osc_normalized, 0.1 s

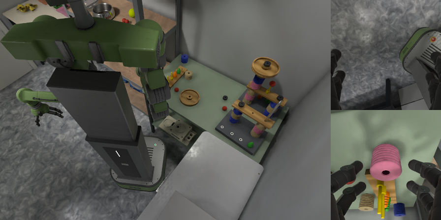R 388 -152 815, 34 -26 -91, 60 80 0, 66, tips 19 -41 147, 18 41 147, -18 41 147, -18 -41 147. L 11 509 842, 0 0 -100, 51 -86 0, 126, tips 18 74 147, 18 -74 147, -18 -74 147, -18 74 147. Base. Camera -546 -357 1942, 53 9 -84, 12 -99 -3

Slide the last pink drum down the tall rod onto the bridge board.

[-0.005, -0.005, -0.062, 0.000, 0.000, 0.000, -0.05, 0.000, 0.000, 0.000, 0.000, 0.000, 0.000, 0.000, 0.000, 0.000, 0.000, 0.000, 0.000, 0.000, 0.000, 0.000, 0.000, 0.000, 0.000, -1.00, 0.000, 0.000, 0.000, 0.000, 0.000, 0.000, 0.000, 0.000, 0.000, 0.000, 0.000, 0.000, 0.000, 0.000, 0.000]
